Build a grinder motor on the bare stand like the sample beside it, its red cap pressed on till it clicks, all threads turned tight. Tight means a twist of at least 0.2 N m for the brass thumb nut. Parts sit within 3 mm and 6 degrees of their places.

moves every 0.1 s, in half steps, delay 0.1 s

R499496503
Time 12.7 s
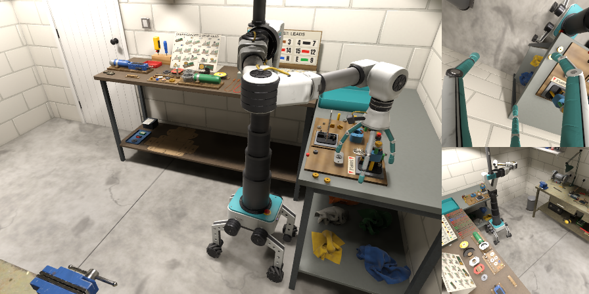C533 R614644443500600500545500589175t500404700i583548700m417548700e523572432

R512486511500506500500t500506500i495497500m505497500
R531468523501516502500t500512500i490494500m510494500
R563446542501534502500t500512500i490494500m510494500
R593428561502550503500t500511500i491495500m509495500
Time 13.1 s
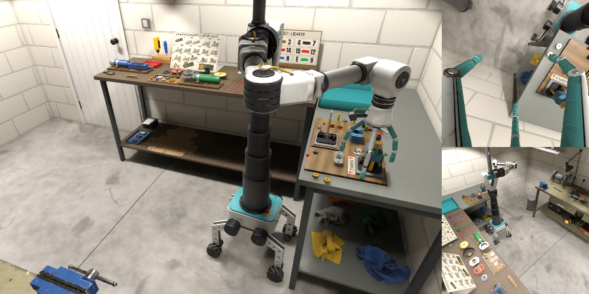C533 R617642445500600501549500587160t500413700i575543700m425543700e525571432

R615434573502560506500t500511500i490495500m510495500
R625454581502564506500t500511500i490495500m509495500
R626480583502566506500t500511500i491495500m509495500e640482528
R625492581502568506500t500511500i491494500m509494500
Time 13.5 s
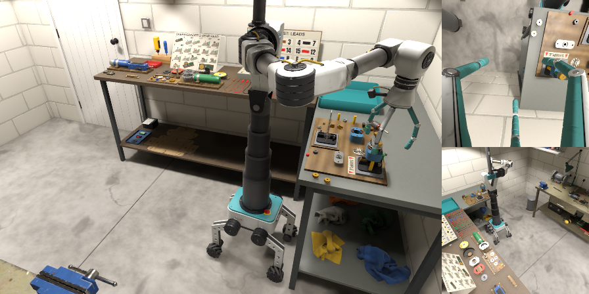C533 R638632459496600503579501561130t500429700i562536700m438536700e552568435

R609496572501560504500t500511500i491494500m509494500
R588496557501548504500t500511500i490494500m510494500
R557498539499532503500t500511500i490494500m510495500
Rt500511500i490494500m510495500
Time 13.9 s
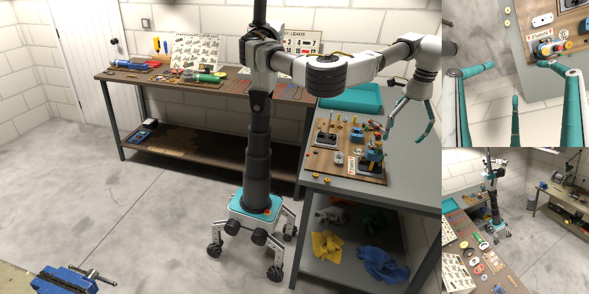C533 R655632470494600504594504534101t500444700i550529700m450529700e570566442

Rt500511500i490494500m510494500
Rt500512500i490494500m510494500
Rt500512500i490494500m510494500
Rt500512500i489494500m510494500
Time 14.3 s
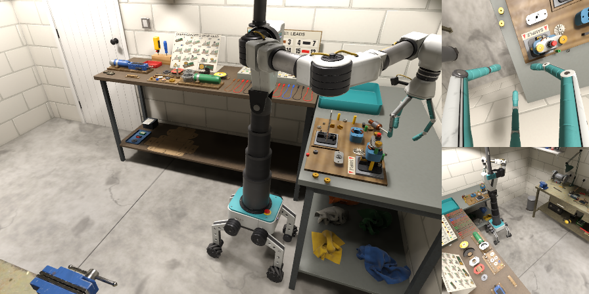C533 R655632470494600504595504532071t500459700i537521700m463522700e571566442

Rt500512500i489494500m511494500
Rt500512500i489494500m511494500
R499496506t500506500i495497500m510494500
R499494506t500504500i495497500m505497500
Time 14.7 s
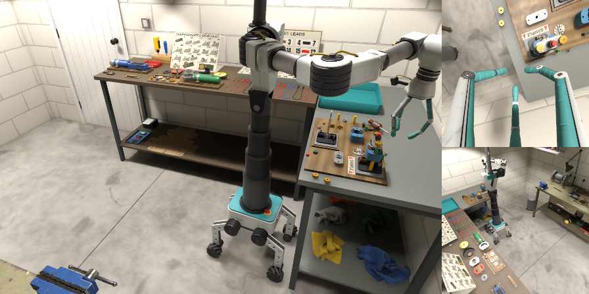C533 R656632470494600504595504532042t500474700i525514700m476514700e571566442

Rt500505499i494497499m505497499
R499496506t500515496i483490495m515492495
Rt500503499i496498499m504498499
Rt500495501i504502501m496502501
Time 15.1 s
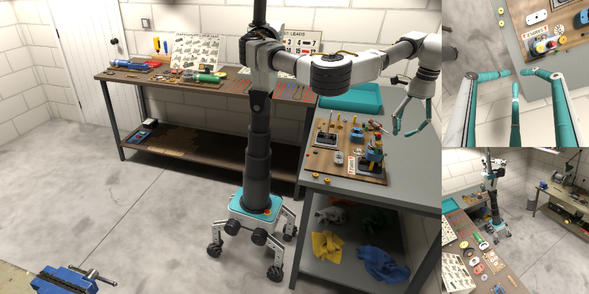C533 R655631471494600504595504532017t500484697i513507697m487508697e572566442

hold
B499501501
B495505509
B487513524
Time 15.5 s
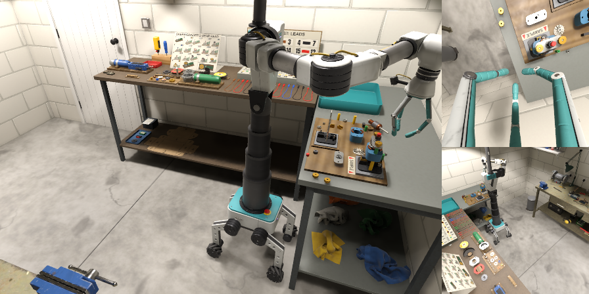C533 R656632472494600505594504533035t500476699i521512699m479512699e572566443

B478522542
B469530556
B464534565
B462536569
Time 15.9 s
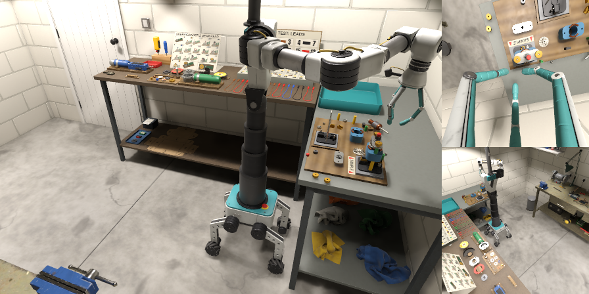C533 R664632504493600504588504546036t500476699i521512699m479512699e587566464

B463534568
B467530560
B474523548
B483515532
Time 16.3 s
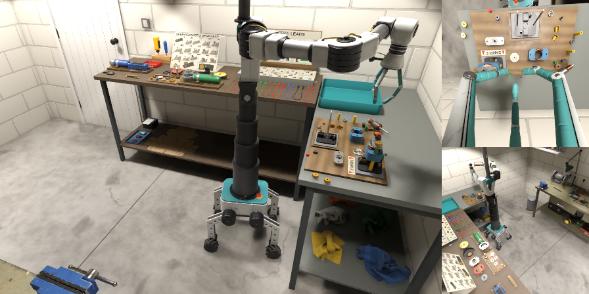C533 R668631546493600501579505561036t500476699i521512699m479512699e598566490

B492506514
hold
hold
R497498495
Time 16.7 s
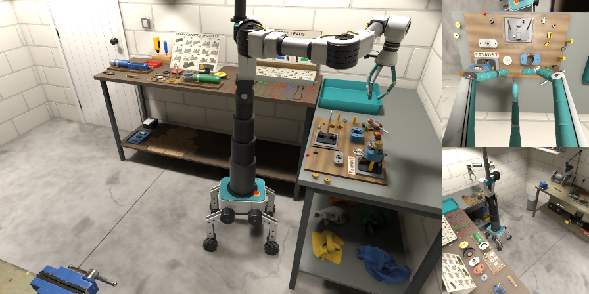C533 R668632548493600502578504563036t500476699i521512699m479512699e598566492

hold
hold
hold
hold
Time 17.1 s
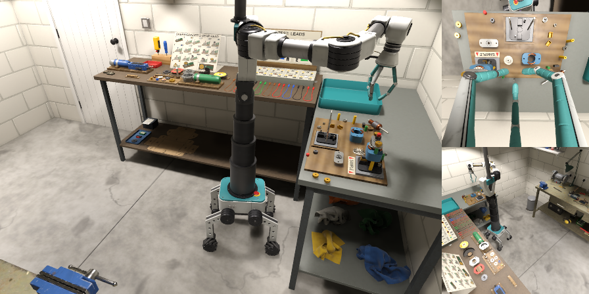C533 R668631549493600502578504563036t500476699i521512699m479512699e599566493

hold
hold
hold
R485502524499508506500t500498500i502501500m498501500
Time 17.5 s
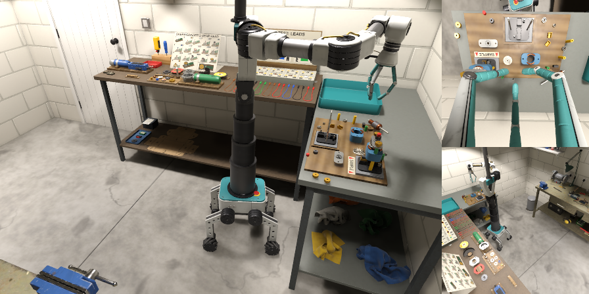C533 R668631549493600502578504563036t500476699i521512699m479512699e599566493

R468514550498518511500
R445544588495532522500
R430578612492542529500
R418606627490548533500
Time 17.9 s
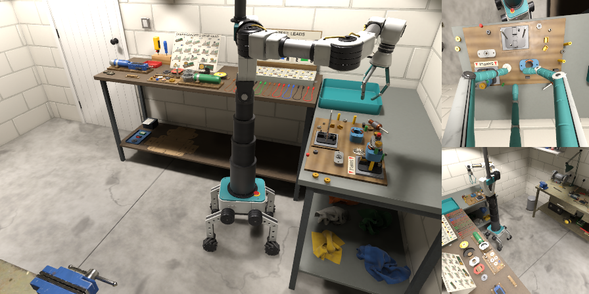C533 R660638560483599502585514550040t500474699i523513699m477513699e604569498

R416620631489550534500e547558565
R414624632486550533500e548562574
R414626632484550534500e547564584
R415628630481548534500
